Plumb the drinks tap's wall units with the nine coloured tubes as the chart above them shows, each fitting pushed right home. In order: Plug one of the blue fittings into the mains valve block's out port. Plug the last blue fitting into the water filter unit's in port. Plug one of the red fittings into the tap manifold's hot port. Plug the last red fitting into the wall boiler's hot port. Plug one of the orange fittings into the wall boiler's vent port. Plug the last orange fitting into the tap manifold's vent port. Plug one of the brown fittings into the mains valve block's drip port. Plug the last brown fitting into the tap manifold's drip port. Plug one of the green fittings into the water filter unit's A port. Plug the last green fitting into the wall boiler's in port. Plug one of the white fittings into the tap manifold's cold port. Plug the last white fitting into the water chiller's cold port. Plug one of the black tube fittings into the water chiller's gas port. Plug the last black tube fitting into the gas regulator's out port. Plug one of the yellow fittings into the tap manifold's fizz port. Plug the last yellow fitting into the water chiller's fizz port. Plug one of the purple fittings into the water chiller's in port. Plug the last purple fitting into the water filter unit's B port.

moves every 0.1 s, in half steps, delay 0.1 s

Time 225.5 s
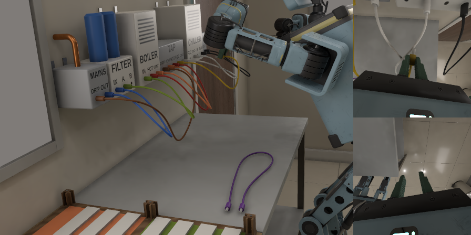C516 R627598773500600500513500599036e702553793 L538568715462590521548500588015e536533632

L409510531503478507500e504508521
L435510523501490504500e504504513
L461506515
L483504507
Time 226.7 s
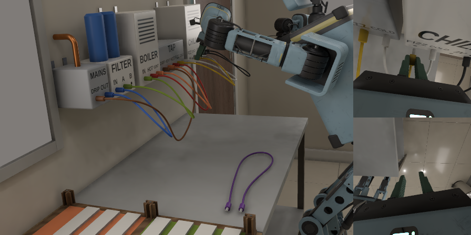C516 R627598773500600500513500599036e702553793 L517569720457588519540500592015e536535635

L487500506
L491500503
hold
hold
L489502504
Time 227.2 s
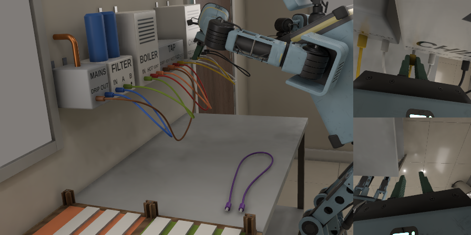C516 R627598773500600500513500599036e702553793 L515569721458589519540500592015e536536636

L483502507
L478502508
L480502509
L476502510
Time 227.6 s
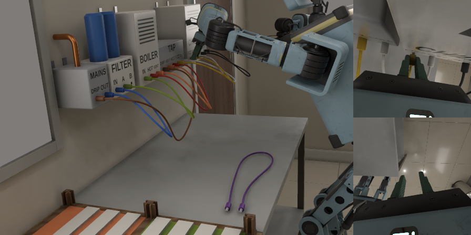C516 R628598773500600500513500599036e702553793 L514569722458589518540500592015e537536637

L474502510
hold
L481502507
hold
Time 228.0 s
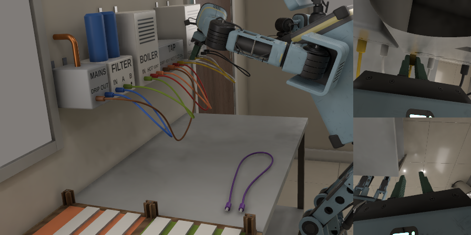C516 R628598773500600500513500599036e702553793 L513569722459589518540500592015e537536638

hold
L493500503
L502500500
L504500499
hold
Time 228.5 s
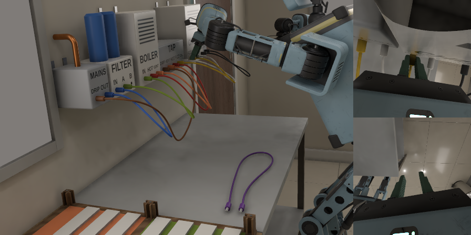C516 R627599773500600500513500599036e701553793 L513569722457589519540500592015e536536637

hold
hold
L502498500500500500520
L500498500
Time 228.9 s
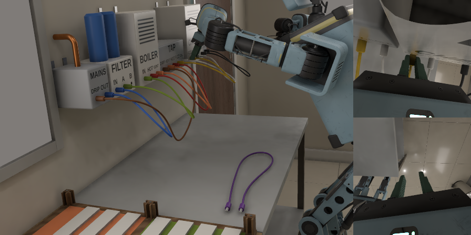C516 R627598773500600500513500599036e702553793 L513569722457588519540500592015e536536637

hold
hold
hold
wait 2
L513490494
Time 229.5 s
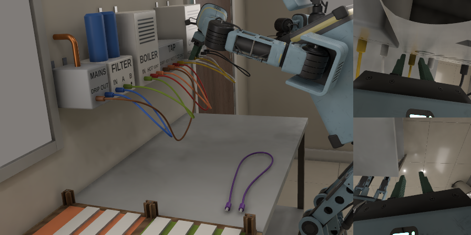C516 R627598773500600500513500599036e702553793 L513569722457588519540500592035e536536637

L529474487e504476489
L550452470
L566442451498498498500
L567462420497492493500
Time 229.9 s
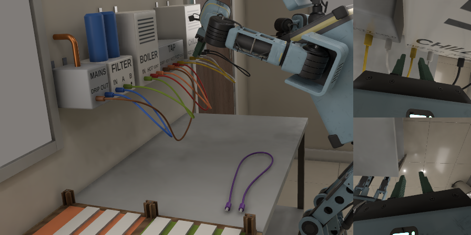C516 R627598773500600500513500599036e702553793 L519563719457588519540500592035e537532634

L559490395496486489500e487486425
L550510381494484487500e487488410
L544520378495482485500e494486406
L540528377495480483500e495498400
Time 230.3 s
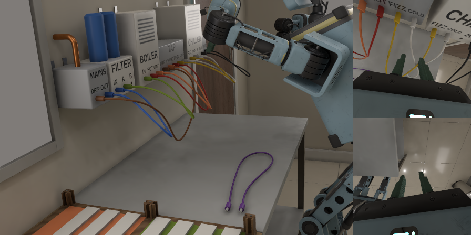C516 R627598773500600500513500599036e702553793 L533560694462592512531500595035e534527613

L536532376495478483500e495514402
L526532375497478485500e500524398
L518534373496476487500e507528394
L510536374498474489500
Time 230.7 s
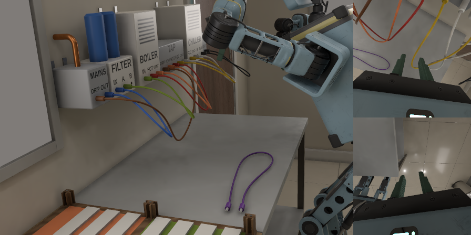C516 R627598773500600499513501599036e702553793 L539565671470595506517499599035e534530596

L502538374497472491500
L492540375497472493500
L483540375499472496500
L479542376498470500500
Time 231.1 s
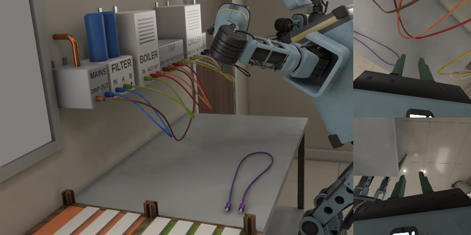C516 R627598773500600499513501599036e702553793 L539575640475597499494500600035e541543565

L477544378498468500500
L476544382500466502500
L476546382498466502500
L477548380497464504500
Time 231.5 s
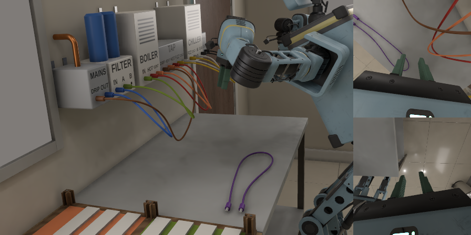C516 R627598773500600500513500599036e702553793 L535583617475597494473499596035e552554548

L478548382497462506500
L482550385495460505500
L481554387495458505500
L481556387495456507500e594498464
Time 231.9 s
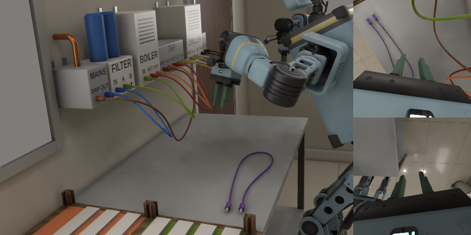C516 R627598773500600500513500599036e702553793 L530596588476596484444500583035e578566531

L485558388493456507500e587478469
L487562390493458507500
L489566392493460507500
L494572395491464506500
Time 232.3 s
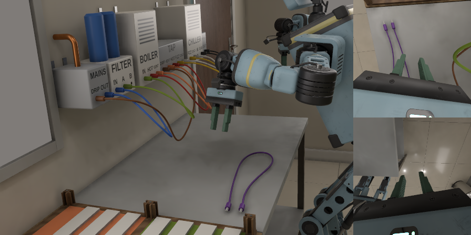C516 R627599773500600500513500599036e702553793 L527609564479594472420500560035e594563526

L498578398489468506500e536498494
L501584401489470506500e529502495
L504586407491472506500e519500497
L506582418491478505500e506500499
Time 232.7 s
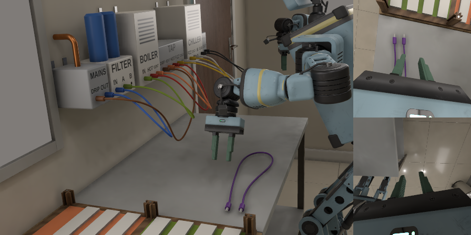C516 R627599773500600500513500599036e702553793 L527626542484590460408501539035e600562525

L506572432491484503500e502504498
L506552454493488503500
L502530476
L500514490
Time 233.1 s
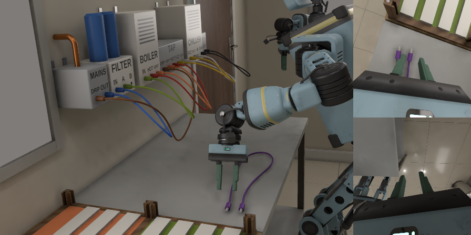C516 R627598773500600500513500599036e702553793 L528640529487588454404500528035e600563525

hold
L500502500500498500500
hold
L500500500500500500500
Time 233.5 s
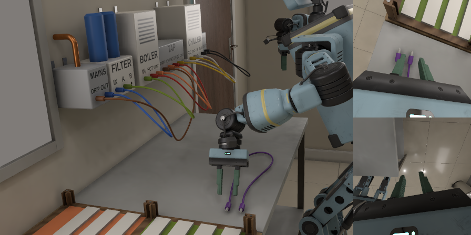C516 R627598773500600500513500599036e702553793 L528641528487588454404500527035e599563525

L500502502500500500497
L499520504502500500500
L499538506504500499500
L499540504504500499500
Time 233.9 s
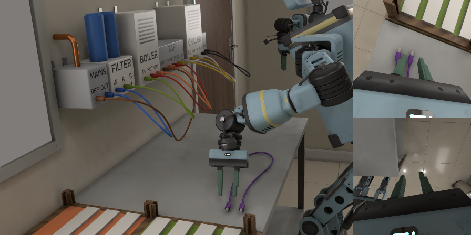C516 R627598773500600500513500599036e702553793 L528644529487588455404500527032e598563525

L500532500
L500522500
L500512500
hold
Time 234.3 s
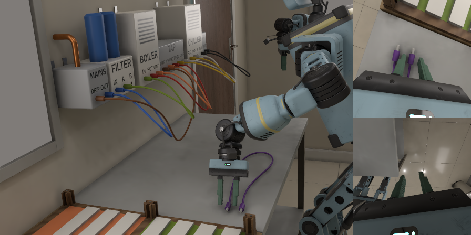C516 R627598773500600500513500599036e702553793 L528650529488589456404500527032e595564525

hold
L500500500500500500468
hold
hold
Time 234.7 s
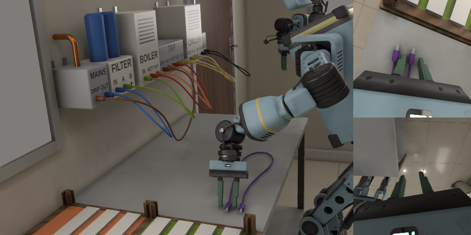C516 R627598773500600500513500599036e702553793 L528651529488589456404500527023e595564525

hold
hold
hold
L499482504e513506498
L499458508
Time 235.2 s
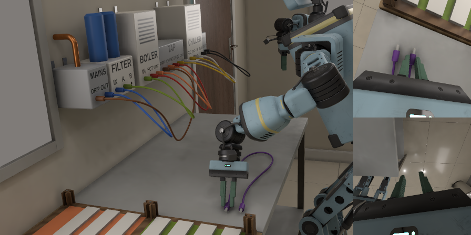C516 R627598773500600500513500599036e702553793 L528650529488589456404500527015e595564525

L497428520502502500500
L492402535504504499500
L487394552505508497500e500492500
L482398570507512497500e486498502
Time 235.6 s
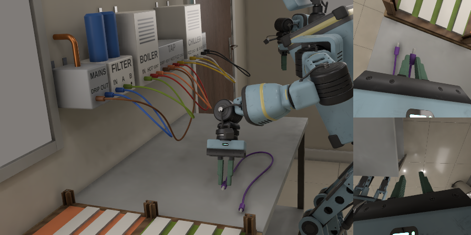C516 R627598773500600500513500599036e702553793 L527633535487590458404500529015e599563525

L484408589509516497500e471504505
L492420602507522495500e458506507
L499428609507526495500
L502434614509528495500
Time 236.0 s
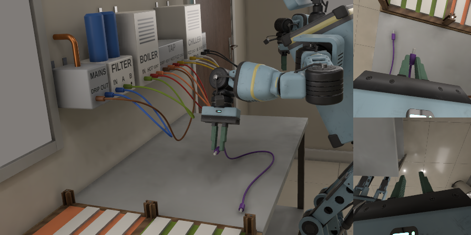C516 R627598773500600500513500599036e702552793 L524611558483593466411500545015e592563526

L508442617509530495500
L511444620507530495500e425500523
L515446622507530493500e411500535
L517448623505530493500
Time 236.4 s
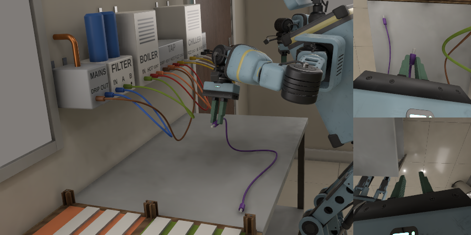C516 R627599773500600500513500599036e702553793 L527600580480595475421500562015e580562529

L521450624505526495500
L523454624505522497500
L525458624503520496500
Re500500498 L527462625503518496500e401466598
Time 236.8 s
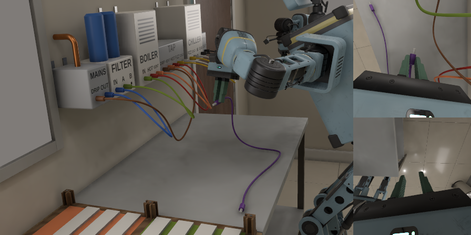C516 R627598773500600500513500599036e702553793 L532588610478596482436500577015e552558547

L529464625503516496500e412458606
L529464625502514498500e429438613
L531468623502512498500e450420613
L533470622502510500500e472402613
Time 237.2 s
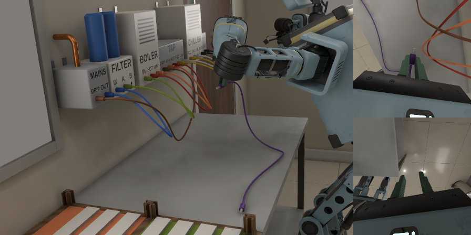C516 R627598773500600500513500599036e702553793 L539580637478596485444500583015e537544572

L533472622500514502500e483408617
L531472623500518502500e490430624
L531474625500522500500
L533478626502526502500
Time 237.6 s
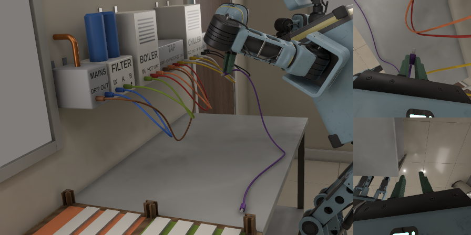C516 R627599773500600500513500599036e702553793 L546574664475596486455501589015e534528600

L533480624501530504500
L531482623499536504500
L531484623499540504500e526484608
L529486625501544506500e533486601
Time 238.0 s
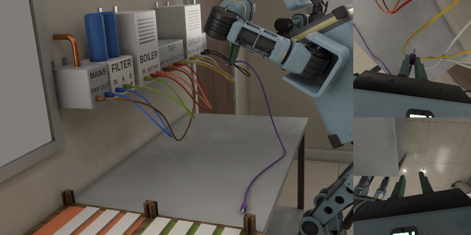C516 R627598773500600500513500599036e702553793 L552570688470595492476501597015e536525620

L525486624503548509500e536494596
L518486625503548509500e537500588
L502486624502548511500e539504580
L482488623504546513500e534510569
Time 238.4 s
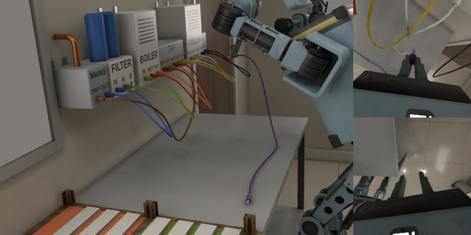C516 R627598773500600500513500599036e702553793 L558567718463593505515501599015e547523646

L446496610505540515500e522518551
L413500592507530516500e510522534
L401510566506518511500e500528522
L407516544503508507500e495536517
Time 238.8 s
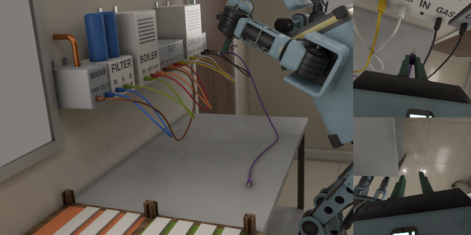C516 R627599773500600500513500599036e702553793 L546567737457589516536500593015e551526654

L430514528e495532515
L454508516
L477502506
hold
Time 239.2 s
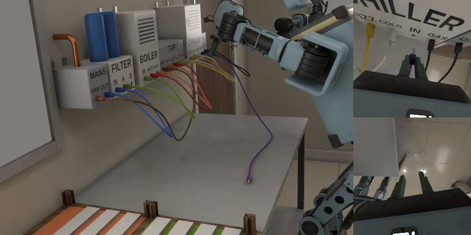C516 R627598773500600500513500599036e702553793 L533569743456588518538500593015e551532658

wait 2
L498500500
L498500500
L498500500
L498500500
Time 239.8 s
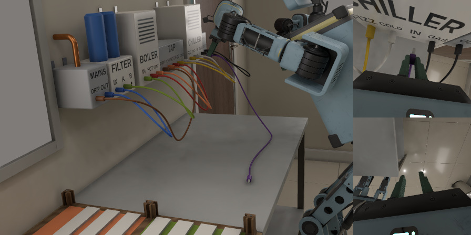C516 R627598773500600500513500599036e702553793 L533569743456588518538500593015e551532658

hold
hold
L484496499500502500500
L468494498
L467496500
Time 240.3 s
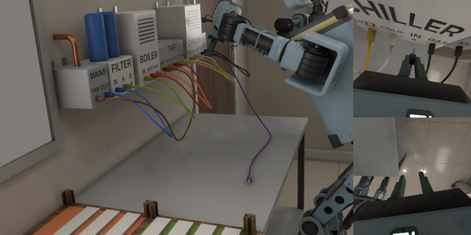C516 R627598773500600500513500599036e702553793 L529568743456588518539500592015e550532657

L477498504
L484498507
L486500508
hold
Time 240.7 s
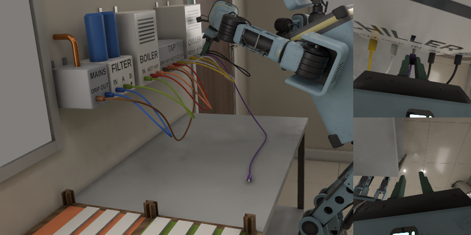C516 R627598773500600500513500599036e702553793 L525568744456588518539500592015e551533659

L496500501
hold
hold
L489500504
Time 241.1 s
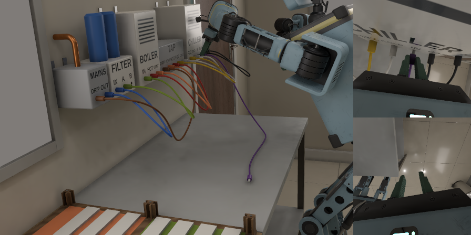C516 R627598773500600500513500599036e702553793 L525568744456588518539500592015e551533659

L483500507
L478500508
L480502509
L476502510
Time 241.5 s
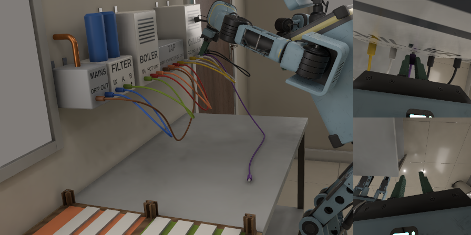C516 R628598773500600500513500599036e702553793 L523568745457589517539501592015e552534661

L474502510
hold
L481502507
hold
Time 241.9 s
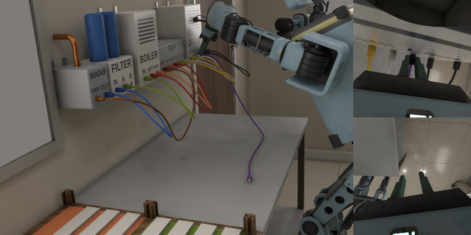C516 R628598773500600500513500599036e702553793 L522568745458589517539501592015e553535662

hold
L493502503
L502500500
L504500499
hold
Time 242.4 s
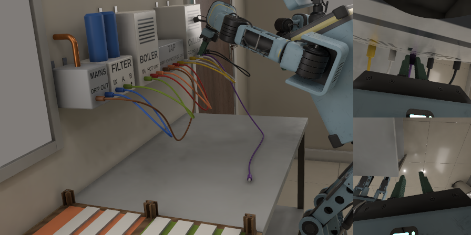C516 R627598773500600500513500599036e702553793 L522568745456588518539500592015e552534661

hold
L502500500500500498520
L500500502
hold
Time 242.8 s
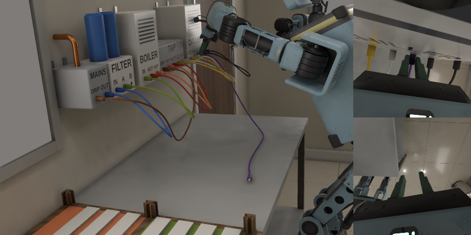C516 R627598773500600500513500599036e702553793 L522568745457588519539500592030e552534660

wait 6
L502500500
hold
hold
hold
L513488494
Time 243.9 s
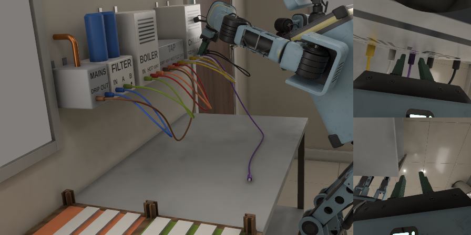C516 R627598773500600500513500599036e702553793 L523568746457588518539500592035e552534660

L529474485e499474484
L548452468
L560440446498496498500
L550460413495486491500
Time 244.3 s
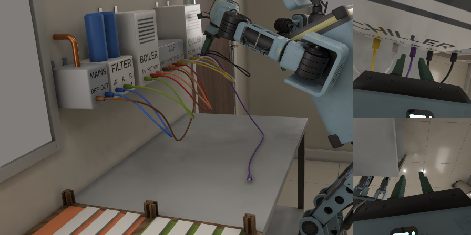C516 R627598773500600500513500599036e702553793 L531560741457588518538500592035e550527654

L531494384495476485500e458480417
L516514373495472483500
L512518376495472483500
L508518406496478487500
